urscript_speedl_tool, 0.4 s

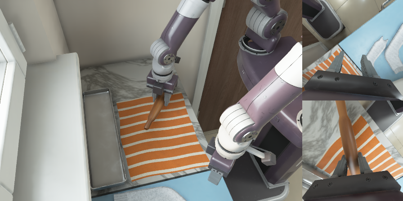R 38 712 599, 1 100 1, 92 0 -38, 34. L 184 650 297, 1 100 0, -54 0 -84, 53. Base. Camera 771, 0 77 64, 100 0 0

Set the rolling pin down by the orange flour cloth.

speedl(in_tool([-0.071, 0.061, 0.016, 0.00, 0.00, -0.67]), a=5) # right
rq_move(196) # right
speedl(in_tool([-0.022, -0.039, 0.022, 0.00, -0.02, 0.60]), a=5) # left
rq_move(133) # left
set_base([0.000, 0.000, 0.000])
